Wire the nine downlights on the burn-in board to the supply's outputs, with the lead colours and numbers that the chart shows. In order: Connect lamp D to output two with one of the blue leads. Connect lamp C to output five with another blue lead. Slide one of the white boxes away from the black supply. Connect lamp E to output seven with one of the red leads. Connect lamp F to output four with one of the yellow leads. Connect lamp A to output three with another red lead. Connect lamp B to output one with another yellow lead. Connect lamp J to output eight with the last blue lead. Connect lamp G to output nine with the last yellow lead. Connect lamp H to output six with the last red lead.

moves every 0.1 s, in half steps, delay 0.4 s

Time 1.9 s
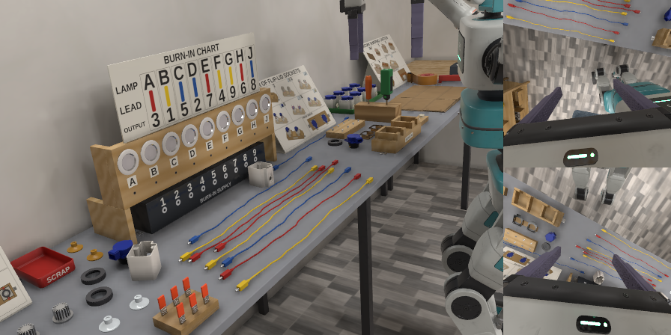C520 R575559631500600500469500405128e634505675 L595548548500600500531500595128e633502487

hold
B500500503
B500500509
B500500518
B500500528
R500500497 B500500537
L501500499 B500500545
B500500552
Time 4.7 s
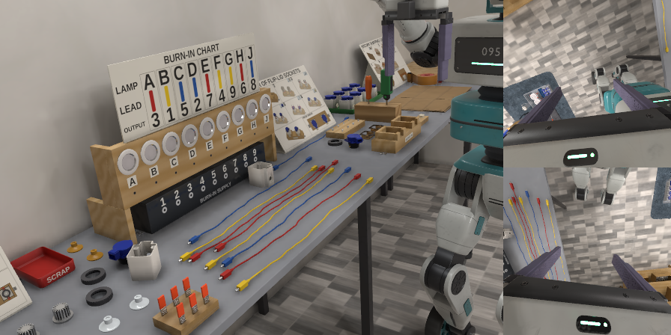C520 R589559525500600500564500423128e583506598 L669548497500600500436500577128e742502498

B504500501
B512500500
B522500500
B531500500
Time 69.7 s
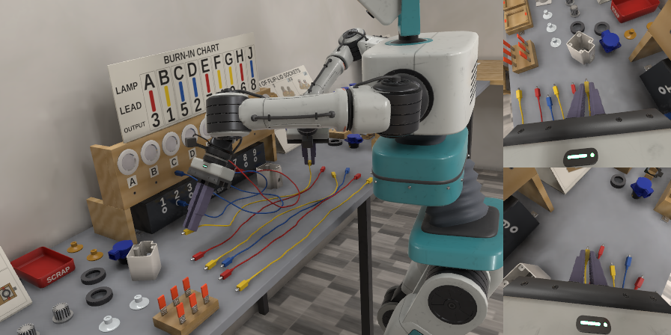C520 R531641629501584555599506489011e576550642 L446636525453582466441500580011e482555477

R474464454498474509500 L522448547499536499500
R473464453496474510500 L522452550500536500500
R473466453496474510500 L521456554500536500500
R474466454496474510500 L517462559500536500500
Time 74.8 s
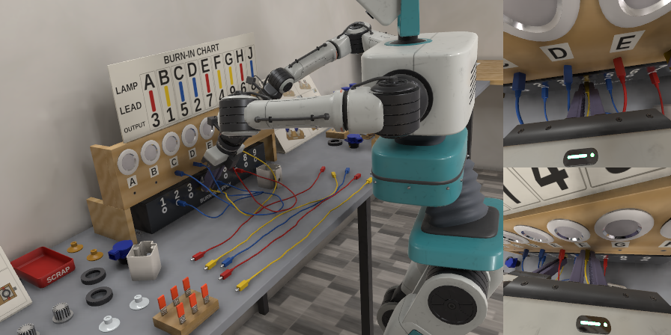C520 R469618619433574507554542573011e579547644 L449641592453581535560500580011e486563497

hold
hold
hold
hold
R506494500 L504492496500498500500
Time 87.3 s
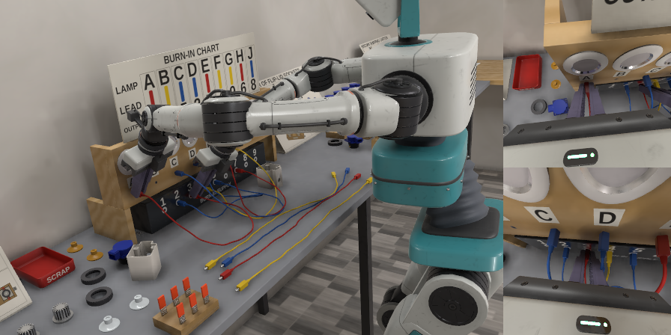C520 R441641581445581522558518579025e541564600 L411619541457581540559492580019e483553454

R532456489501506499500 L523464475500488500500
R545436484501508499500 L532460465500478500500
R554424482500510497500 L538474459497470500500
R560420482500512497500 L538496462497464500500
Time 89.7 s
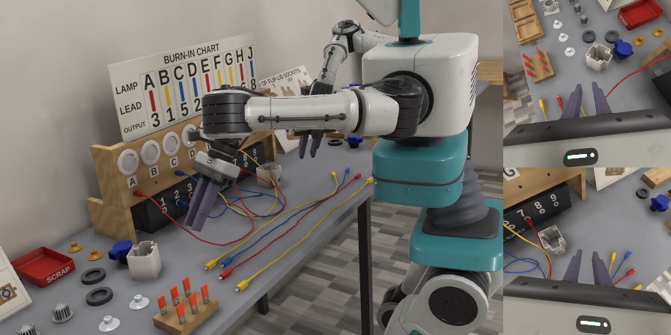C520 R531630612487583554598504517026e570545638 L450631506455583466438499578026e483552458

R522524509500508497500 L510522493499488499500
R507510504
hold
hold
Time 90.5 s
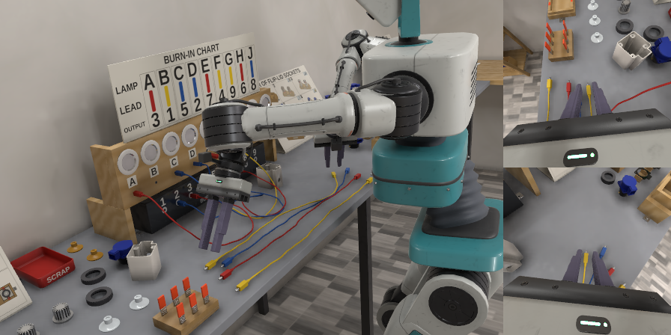C520 R551643622502582557600500497026e578553644 L458643500468582452417501556026e482559463

R499530499 L499532501500504500500
R500526500 L500528500
R500518500 L500522500
R500510500
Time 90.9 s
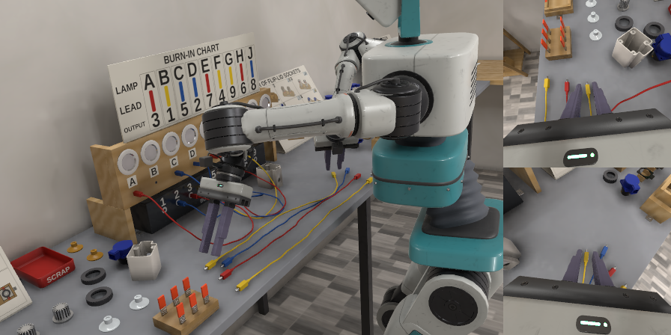C520 R551647622500582558600500499026e576556643 L458647500467582453418500557026e482561463

L503506503
hold
R500500500500498500474 L501506501501500499474
hold
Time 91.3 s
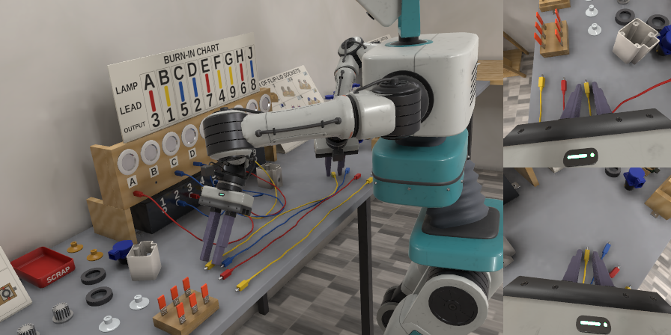C520 R551652622500582558600500499026e575559643 L458651500466582453419500558026e482563464

hold
hold
hold
hold
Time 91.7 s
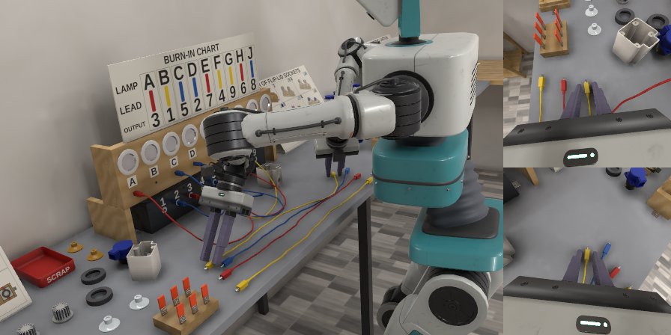C520 R551652622500582558600500500016e575559643 L458651500466582453419500558026e482563464

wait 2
R494482500499500501500 L497490506501502501500
R487462499499496504500e510470504 L493478510504506501500
R472440496495490509500e520454505 L489466515506514500500
R454424493493486513500e530446509 L488462519507520501500
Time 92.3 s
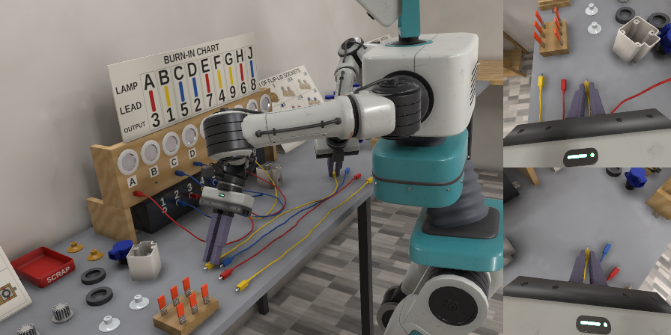C520 R551652622500582558600500500011e575559643 L458652500467582453419500558011e482563464

R443418491492484514500 L485460522509524502500
R434418486492482517500 L484462523509526502500
R427424476491480519500 L484464523510526501500
R422432464491480519500 L484466523510526501500
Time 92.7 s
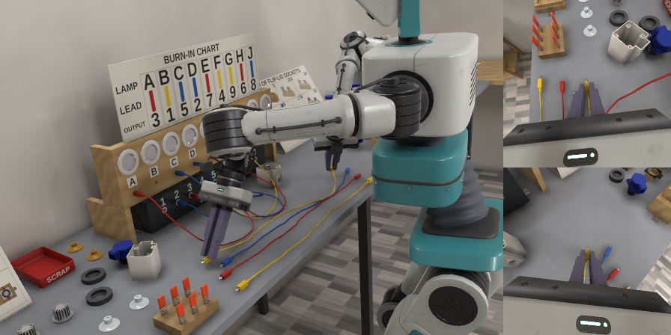C520 R546642621493583555600505505011e580549645 L456646503463583459423498564011e482559461

R419444450492482517500 L484468523510526501500
R418456438492482517500e465478476 L484468523510528501500
R418466430492482517500e458482472 L483466522510528501500
R419472426492482517500e453490471 L485466522511526502500
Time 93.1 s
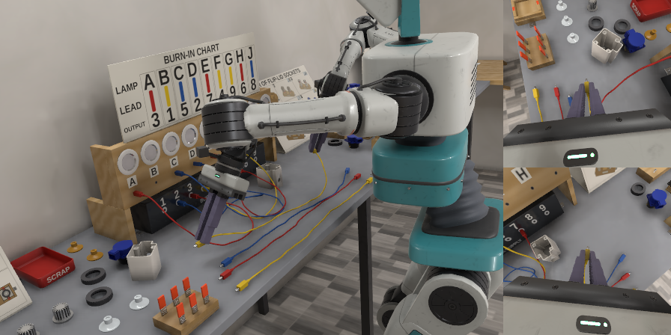C520 R531624617475584547596519518011e585541645 L453638508455585473438491578011e483554454

R422476425492484517500 L487466523511526502500
R422478425492484514500 L485468525510528501500
R419478426492484514500 L485468525510528501500
R418480427492482517500 L485470525510526501500
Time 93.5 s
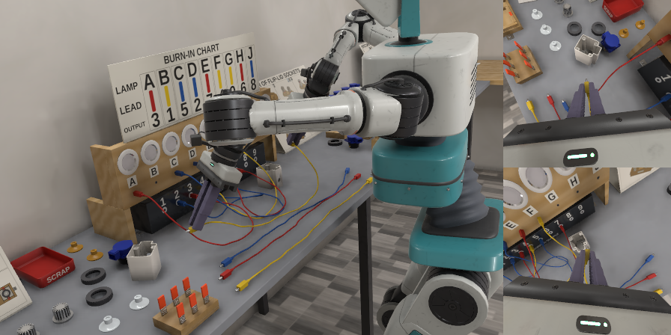C520 R513615602458583538590532530011e575537639 L449631513450586490455485588011e485551446

R414482431492482517500e462506468 L484472526510526501500
R410484436491482516500e466508472 L483474528511528502500
R405490440491482516500e468516473 L481476529511528502500
R403494446491482519500 L480478531510526501500
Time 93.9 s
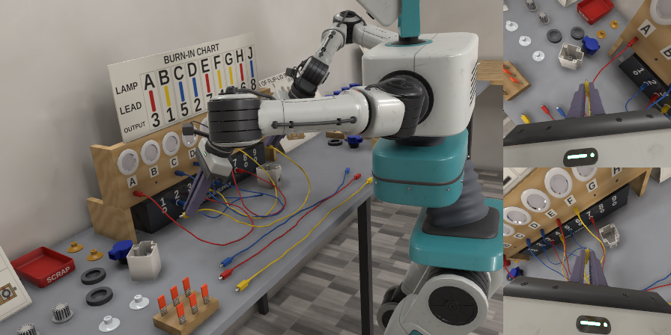C520 R496610586446579528582543538011e565538631 L446623518449585507475477594011e488550439

R402496453491482519500 L480480533510526501500
R401500457492482517500 L480480533510528501500e504496493
R396502459492484517500 L480484533510528501500
R396502462492484517500 L477484536511526502500
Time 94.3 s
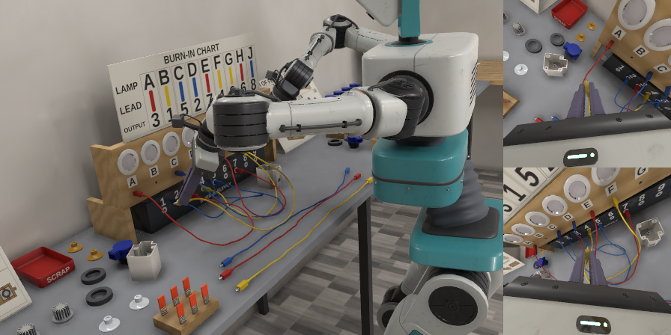C520 R476607571434574515571555545011e557541624 L442618524451584525495469595011e490550435

R398504463492482517500 L477488536511526502500
R401512466492482517500 L477488536510528501500
R420540475492486517500 L477490536511528502500
R441572487493488513500 L478494539511528502500
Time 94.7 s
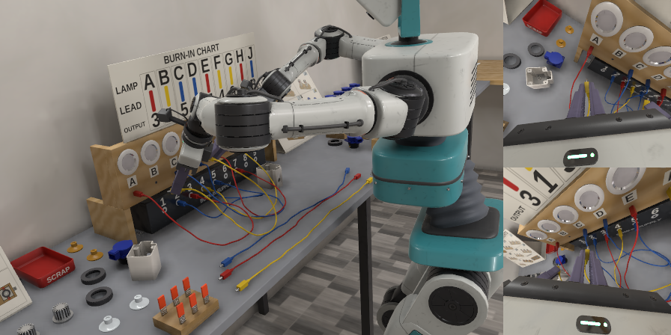C520 R453607561424565501558565549011e550548617 L437614532457581540515462591011e490550434

R465592500496490510500 L479502543510526504500
R482600508499494507500e500572489 L482512543509524502500
R493596510499498504500 L485522537507520501500
R496580507 L486528533507516501500
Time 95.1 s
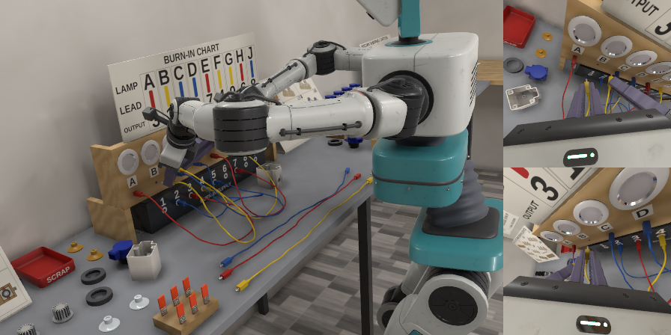C520 R434613554418556489544574551011e544561609 L432611540466576555534455583011e489553437

R499562504 L491528527504510501500
R500544503 L495522520503506503500
R500522503 L498510511501504501500
hold
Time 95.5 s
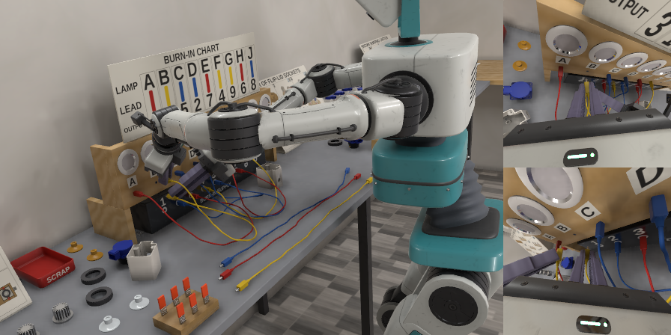C520 R430633555416552484538577552011e545575606 L428615549476572565548451573011e486559444

R500502500
R500500500
hold
L499500499
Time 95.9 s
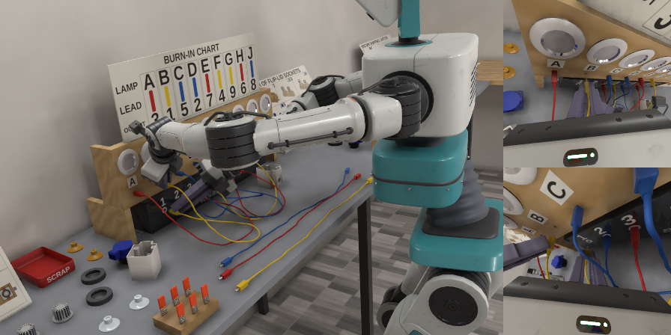C520 R430641555416552484538577552011e545580605 L427619553478571567552450570011e485561446

R496500504 L494498503
R489500509 L490498505
R489500509 L489500506
R490498507 L490500507
R490498507 L489500509
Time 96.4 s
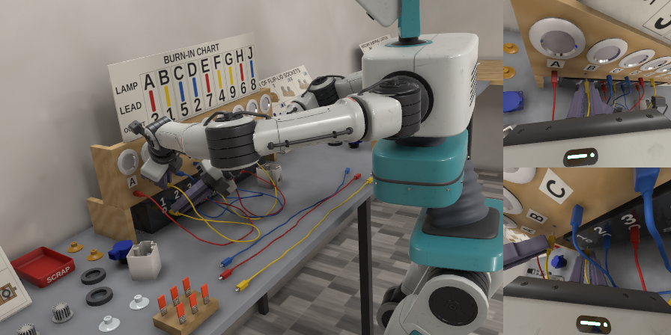C520 R429641556416552485539577552011e545579605 L427618553478571567552450570011e485561447

R490500507 L489500509
R489502509 L489500509
R485500511500500500500 L486500509
R484500512 L484500512
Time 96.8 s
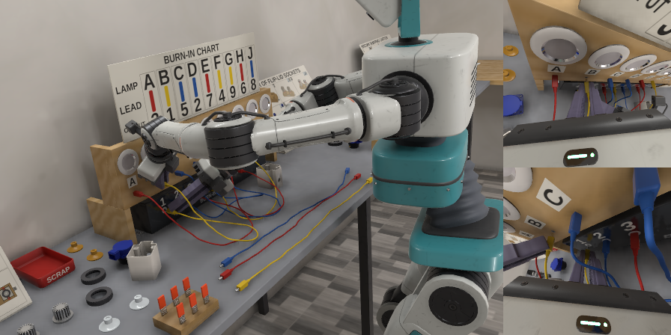C520 R427641558416552485538577552011e544579603 L424618554479571567552450569011e484562450

R479500516 L479500514
R478500515 L478500515
R477500517 L478500515
hold
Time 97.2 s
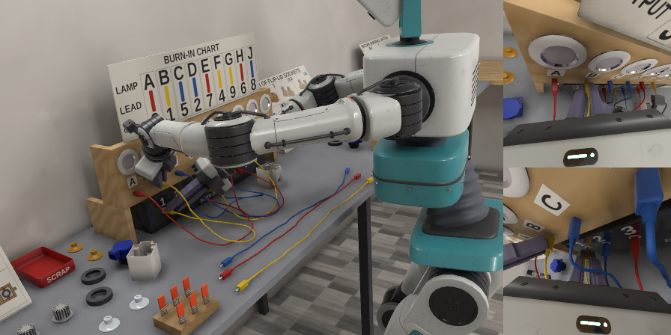C520 R426641558417553483539576551011e543577602 L423618555480572566552450570011e483562452

hold
hold
R489500509 L488500508
R496500504 L494500503e501492490
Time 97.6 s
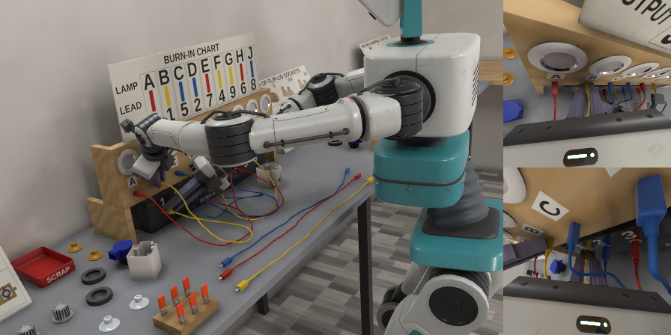C520 R425641559417554483539576552011e543577600 L422618556481572566552450570011e483563454

R499500501 L500500500
R501498499 L503500497
R503498500
hold
hold
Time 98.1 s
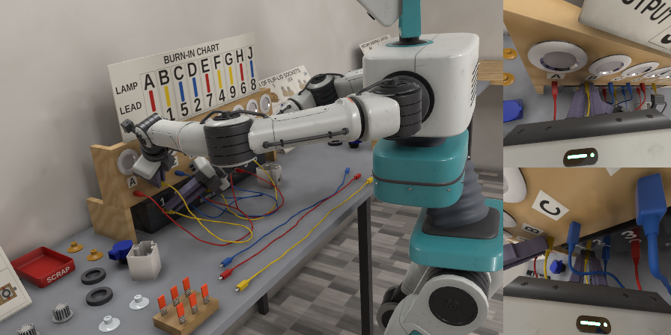C520 R425641559417553484539576552011e543578602 L422618556479572567552450570011e483562453

R501498499
hold
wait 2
R500498500
hold
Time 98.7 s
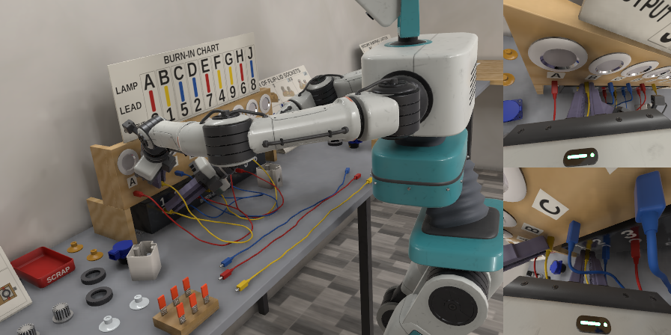C520 R425641559417553484539577551011e543578602 L422618556478571567552450569011e483562452

hold
hold
R501500499500500500515 L503500497500500500515
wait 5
R503498503 L500498497
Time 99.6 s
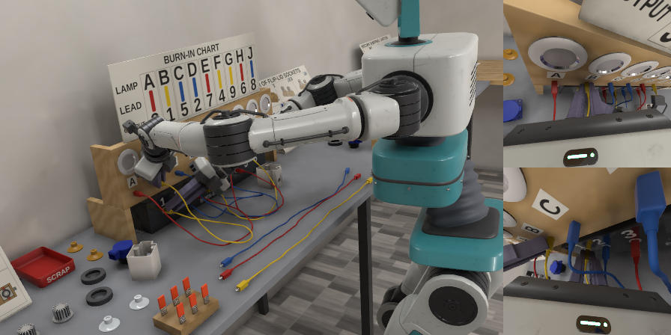C520 R425641559417553484539576551011e543578601 L422618556478571567552450569011e483562452

R519490506501502499500 L502488489497498500500
R537476507503506497500 L508476477497494500500
R555456502503508494500 L514468461496488499500
R565438497502510491500 L520468448493482499500
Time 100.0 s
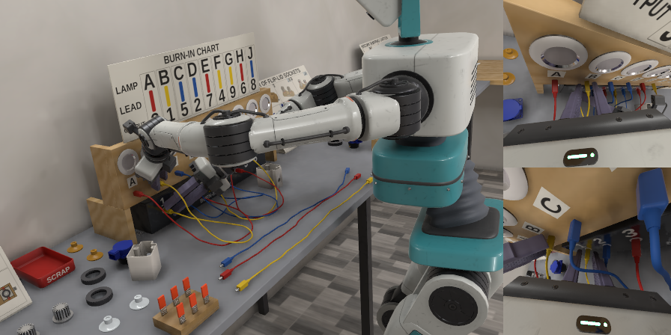C520 R425641559417553484539576551026e543578602 L423618556478571567552450570026e483562451

R569424493501512490500 L525482449490476499500
R570422489502514489500 L528500455489470498500
R576430497504518487500 L528512461489468498500
R585442511505520483500e512438519 L528516463489470498500
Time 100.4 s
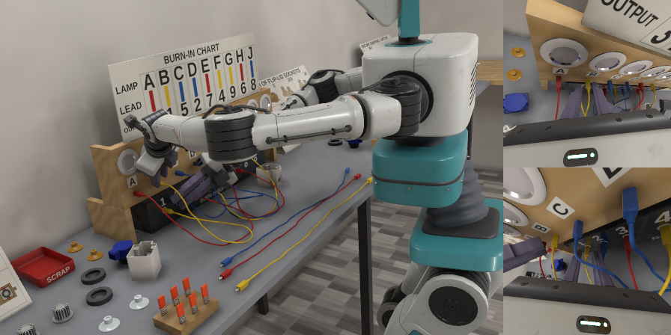C520 R434634560418556489543574551026e547571612 L425613549474573563546452574026e486556443

R593468531505522480500e516442521 L528518466489470498500
R598490550505524480500e522460526 L528520466489468498500e501484501
R600508560506526479500e525476531 L528520466489468498500
R597514562506526479500e524480527 L530518468489470498500
